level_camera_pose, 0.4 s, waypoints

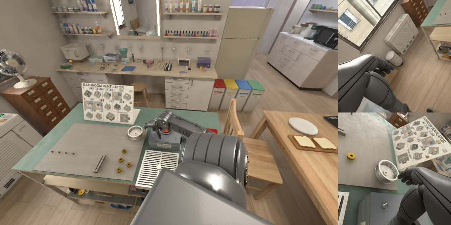R -100 615 495, -2 100 1, -77 -2 64, 81, tips 13 -20 98, 18 99 98, 4 100 99, -10 100 96, -24 97 79. L -487 336 -297, 0 100 0, 89 0 -46, 81, tips 13 10 103, 18 -89 104, 3 -90 105, -11 -90 102, -24 -88 86. Base. Head -62 42. Camera 757, 0 67 74, 100 0 0
R475654374498600501423498564081t500500500i500500500m500500500r500500500l500500500 L378584176500600500589500454081t500500500i500500500m500500500r500500500l500500500 B500500500 E500500

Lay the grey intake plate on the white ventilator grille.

R495652392498600502432497573081t500499499i500499501 E501500
